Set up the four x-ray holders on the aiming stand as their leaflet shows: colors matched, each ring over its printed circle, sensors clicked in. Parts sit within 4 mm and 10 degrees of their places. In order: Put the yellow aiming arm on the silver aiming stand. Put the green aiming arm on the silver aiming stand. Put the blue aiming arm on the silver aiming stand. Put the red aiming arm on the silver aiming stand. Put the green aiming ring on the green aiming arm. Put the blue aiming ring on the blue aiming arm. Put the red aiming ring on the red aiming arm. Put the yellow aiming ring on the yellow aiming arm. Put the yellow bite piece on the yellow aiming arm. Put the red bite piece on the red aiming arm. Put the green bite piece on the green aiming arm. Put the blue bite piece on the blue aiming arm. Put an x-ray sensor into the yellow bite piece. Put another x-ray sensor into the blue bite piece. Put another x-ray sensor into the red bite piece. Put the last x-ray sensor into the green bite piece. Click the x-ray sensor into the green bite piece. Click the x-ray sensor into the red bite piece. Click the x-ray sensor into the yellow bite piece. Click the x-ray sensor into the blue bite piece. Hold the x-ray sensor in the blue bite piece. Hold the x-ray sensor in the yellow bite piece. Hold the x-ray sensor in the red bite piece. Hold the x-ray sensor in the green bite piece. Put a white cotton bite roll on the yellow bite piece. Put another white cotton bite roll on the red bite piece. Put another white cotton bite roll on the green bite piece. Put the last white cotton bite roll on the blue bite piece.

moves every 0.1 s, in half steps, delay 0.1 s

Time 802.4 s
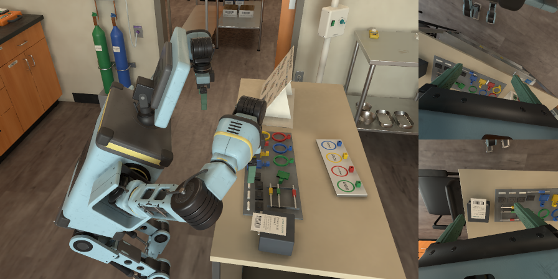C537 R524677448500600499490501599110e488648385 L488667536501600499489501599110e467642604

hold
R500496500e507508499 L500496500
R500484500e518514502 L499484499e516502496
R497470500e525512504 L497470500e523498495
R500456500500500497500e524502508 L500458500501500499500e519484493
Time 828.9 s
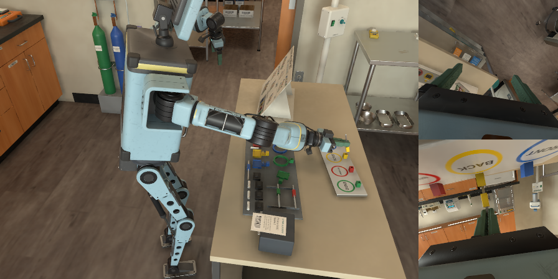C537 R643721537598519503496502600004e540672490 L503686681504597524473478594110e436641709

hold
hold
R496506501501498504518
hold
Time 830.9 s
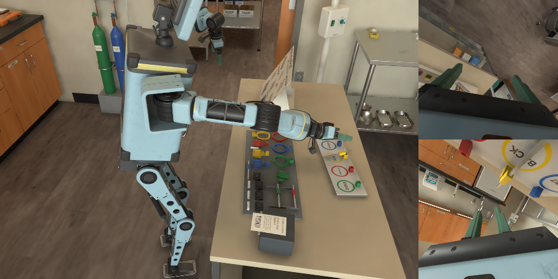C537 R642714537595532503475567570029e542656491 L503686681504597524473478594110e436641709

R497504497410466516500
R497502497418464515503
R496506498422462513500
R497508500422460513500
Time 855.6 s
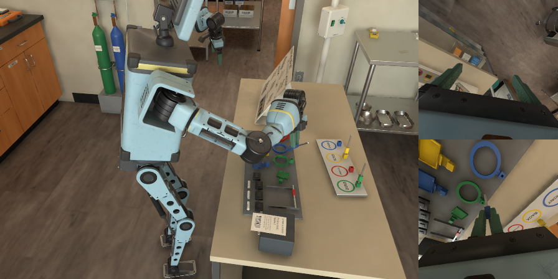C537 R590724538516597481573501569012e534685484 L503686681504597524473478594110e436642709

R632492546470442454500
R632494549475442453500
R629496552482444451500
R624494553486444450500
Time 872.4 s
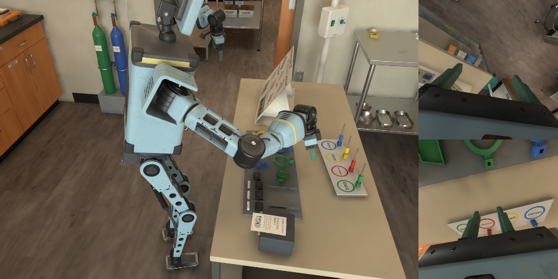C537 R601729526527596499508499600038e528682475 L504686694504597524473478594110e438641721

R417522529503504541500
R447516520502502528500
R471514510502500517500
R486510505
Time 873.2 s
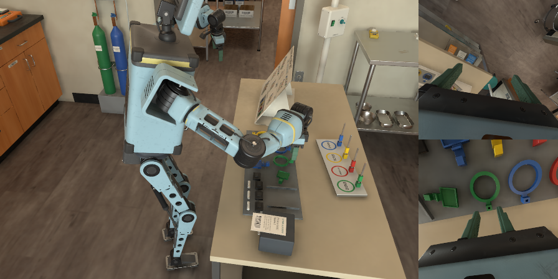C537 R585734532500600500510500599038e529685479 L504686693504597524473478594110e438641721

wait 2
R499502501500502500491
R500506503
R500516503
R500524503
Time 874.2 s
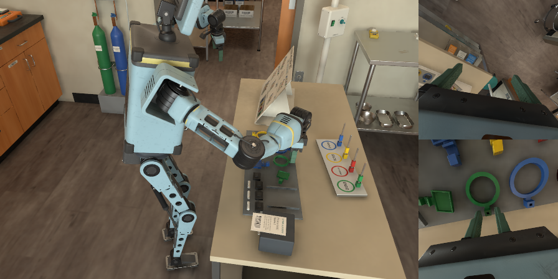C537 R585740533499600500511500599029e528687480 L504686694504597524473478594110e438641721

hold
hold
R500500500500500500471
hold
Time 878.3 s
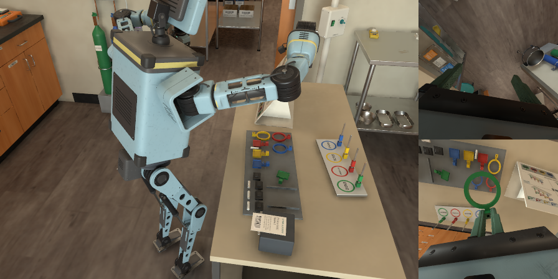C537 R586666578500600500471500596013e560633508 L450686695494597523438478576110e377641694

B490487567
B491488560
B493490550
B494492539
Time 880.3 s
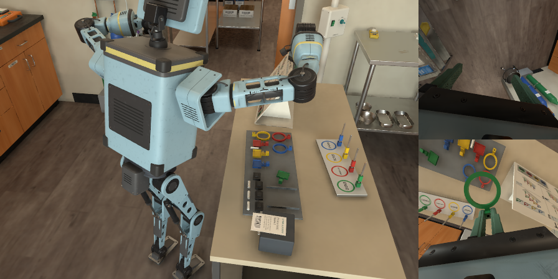C537 R592673584500600500457500590013e575639511 L412686682488597520419478555110e343641661

R557532405500514500500
R557532405499514499500
R557530405499514499500
R557532405500514500500
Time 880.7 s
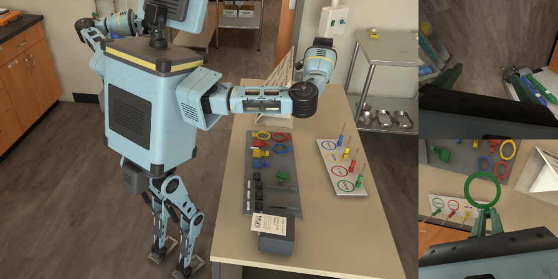C537 R605680563499600500467500594013e573644495 L412686682488597520419478555110e343641661

R557532405500514500500
R555534407500514500500
R555534407500514500500
R558534407499516499500
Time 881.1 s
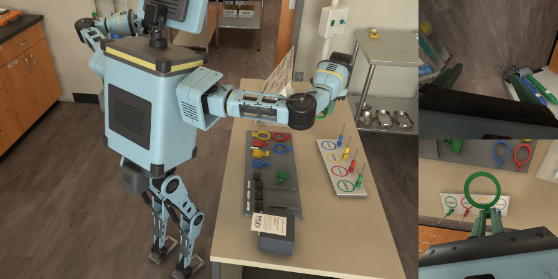C537 R617687542499600500477499597013e569648484 L412686682488597520419478555110e343641661

R556534408499516499500
R556534408500514500500
R555534407500514500500
R555536410499514499500
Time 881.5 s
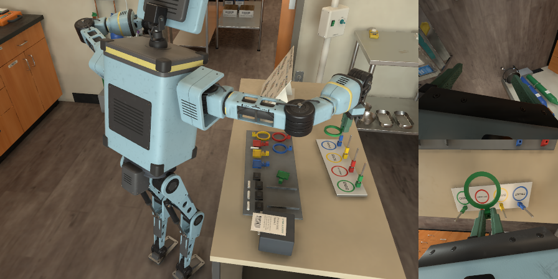C537 R630695522499600500488500599013e567650479 L412686682488597520419478555110e343641661

R553536417499512499500
R546532429500510500500
R536526444500508500500e507496519
R522518465499506499500
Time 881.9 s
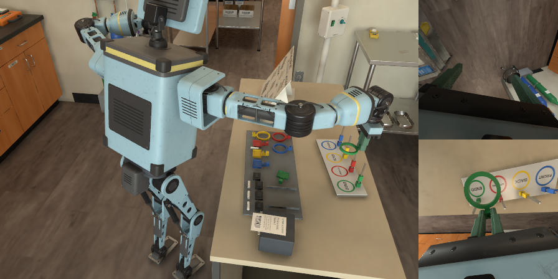C537 R640702505499600500497500600013e568652481 L412686682488597520419478555110e343641661

R513510482
R506508492
hold
hold
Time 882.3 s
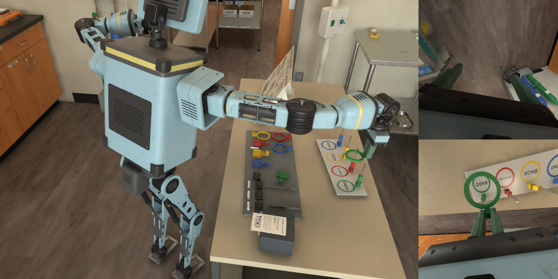C537 R645706498500600500501500600013e569651483 L412686682488597520419478555110e343641661

hold
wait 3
R499502496501502499500
R497504491
R496506484503502500500
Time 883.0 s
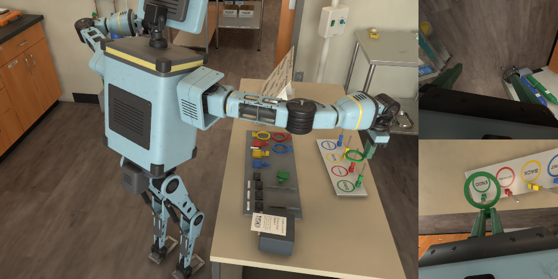C537 R645706497500600500501500600013e568651482 L412686682488597520419478555110e343641661

R495508480
R495508483500502500500
R496508490500502500500
R499514496
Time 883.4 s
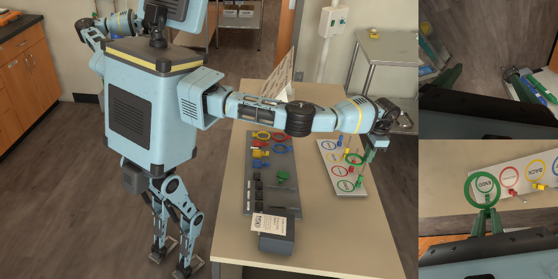C537 R644707494500600501502499600013e567652480 L412686682488597520419478555110e343641661

R499520499
R500524500
R500528500
R500538500
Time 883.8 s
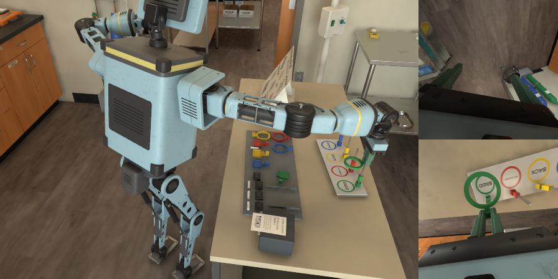C537 R643711493500600501503499600013e567653480 L412686682488597520419478555110e343641661

R500548500
R500550500
R500546500
R500534500
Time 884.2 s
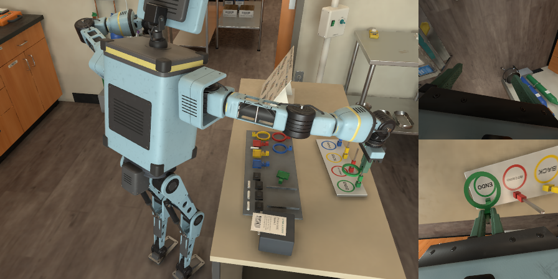C537 R643721493500600501503499600013e568655481 L412686682488597520419478555110e343641661

R500520500
R499510499
hold
R500504500
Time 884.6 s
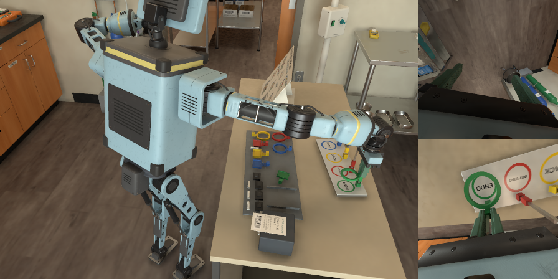C537 R644726493501600501503499600013e568656482 L412686682488597520419478555110e343641661

R500504500
R500504500500500500516
hold
hold
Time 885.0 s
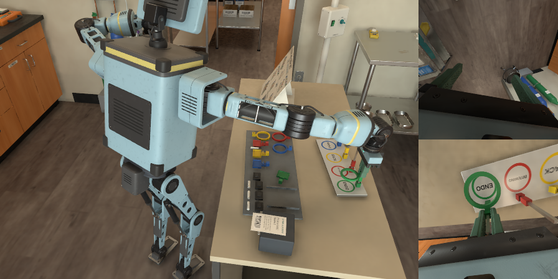C537 R643726493501600501503499600017e568656481 L412686682488597520419478555110e343641661

hold
hold
hold
R500486500
R500468500
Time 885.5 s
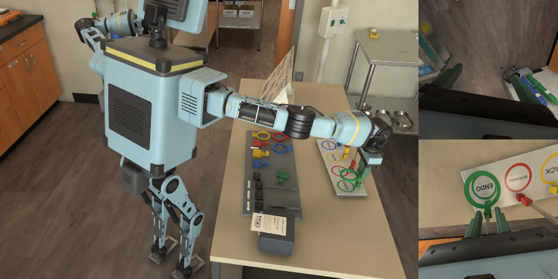C537 R643726493501600501503499600029e568656481 L412686682488597520419478555110e343641661

R500452500
R500442500
R500436500
R500436503500496500500
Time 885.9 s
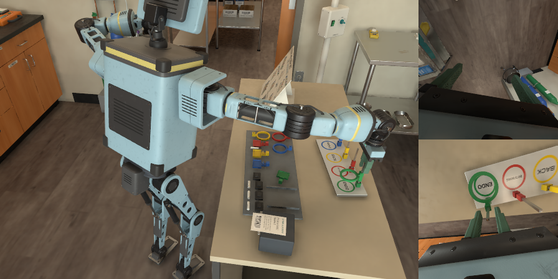C537 R643717493501600501503499600029e567654479 L412686682488597520419478555110e343641661

R488446514500480500500
R474458528500460500500
R461478543499438501500
R450498552500422503500
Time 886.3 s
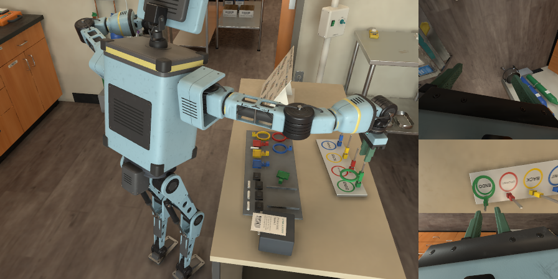C537 R641705496501600501488499599029e565652476 L412686682488597520419478555110e343641661

R445512558501416501500
R443518559501414501503
R444520561501412501500
R444524561501412501500
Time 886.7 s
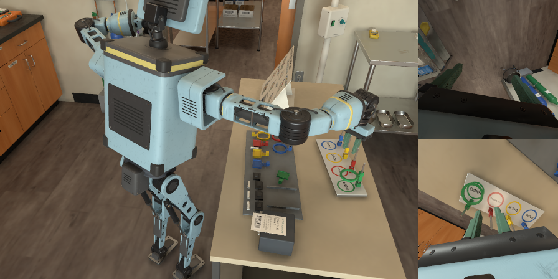C537 R631706507501600501439500579029e561652470 L412686682488597520419478555110e343641661

R444528561501414501500
R443530559500414503504
R445532558500414503500
R446532559503412503500
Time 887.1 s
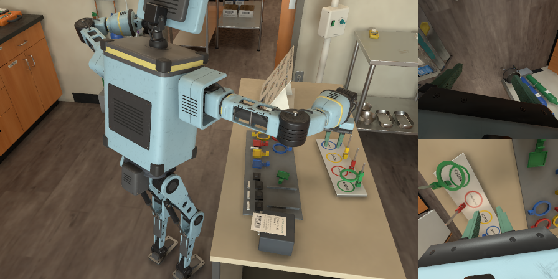C537 R617712522500600500401500517036e560652469 L412686682488597520419478555110e343641661

R446534559503414503500
R444536561501414501500
R444538561501412501500
R446538559501412501500
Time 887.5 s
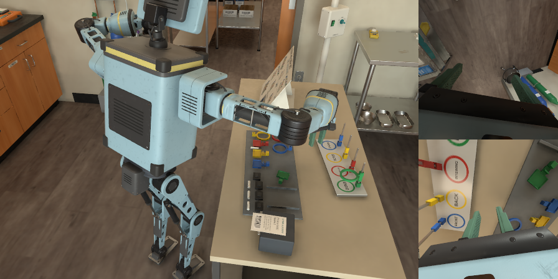C537 R605719535499600500412500453036e562653471 L412686682488597520419478555110e343641661

R447540558501416501500e519504529
R447540555501420501500e519500532
R456534550501430501500
R464532537500442500500
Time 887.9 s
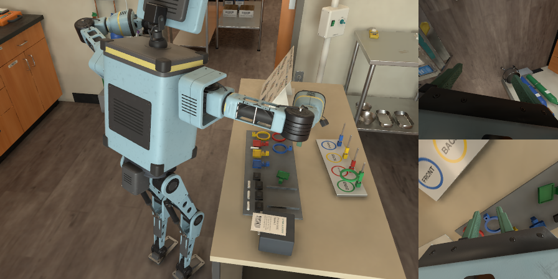C537 R593728548499600500457500410036e566654477 L412686682488597521419478555110e343641661

R477522525500462500500
R485516514501478501500
R494510505501490501500
R498504504
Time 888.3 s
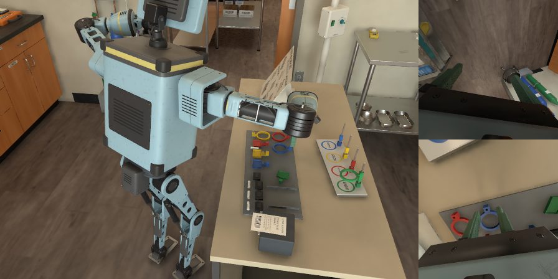C537 R587733554499600500488500401036e568655482 L412686682488597520419478555110e343641661

hold
R500500500
hold
hold
hold
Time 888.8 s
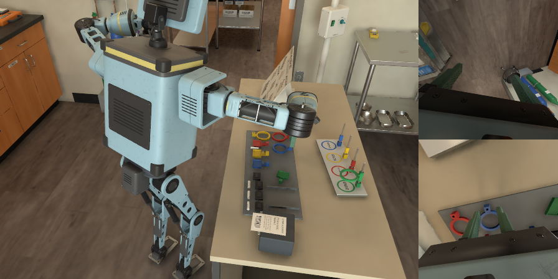C537 R587734554499600500489500401036e568656483 L412686682488597520419478555110e343641661

R501502501499500499493
R501506504
R501516504
R501524501501500499500
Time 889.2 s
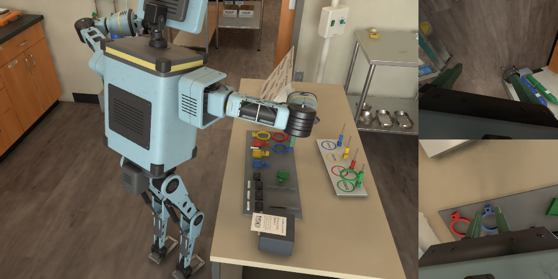C537 R587735555500600500489500401029e569656483 L412686682488597520419478555110e343641661

R500530500
R500530500
R500524500
R500514500
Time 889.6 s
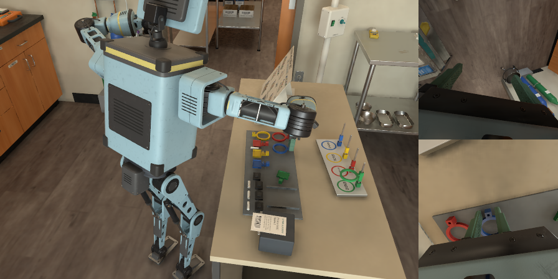C537 R587741555500600500489500401029e569657485 L412686682488597520419478555110e343641661

R500506500
hold
hold
R500500500500500500471
hold
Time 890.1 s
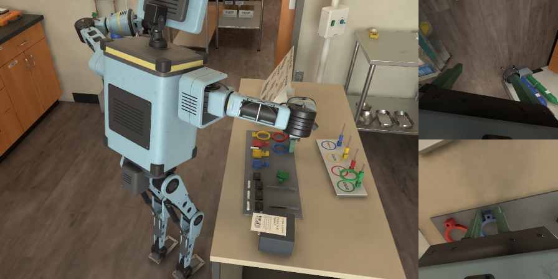C537 R587742555500600500489500401029e569658485 L412686682488597520419478555110e343641661

hold
hold
hold
hold
R500486500
